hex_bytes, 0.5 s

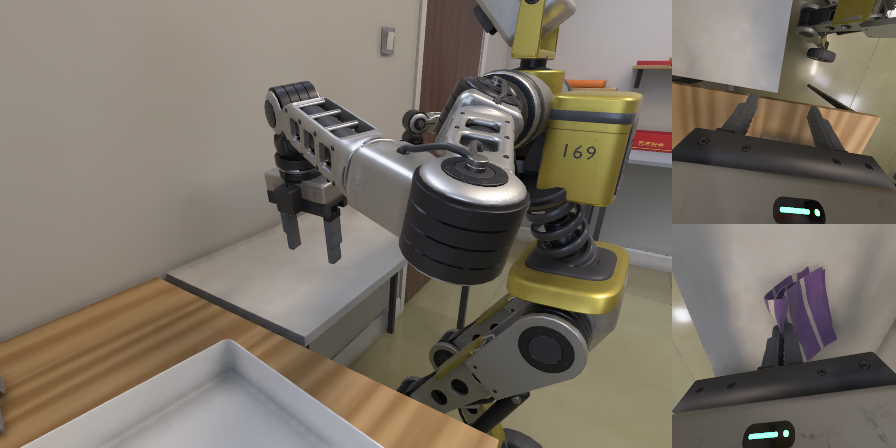R 204 345 1184, -10 99 4, -94 -10 34, 4. L -32 254 573, 10 98 14, 79 0 -61, 70. Base. Camera 413, 0 35 94, 100 -1 0

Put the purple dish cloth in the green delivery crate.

79D9075B57027DB8B9FAF8008008008008008005DF800800800
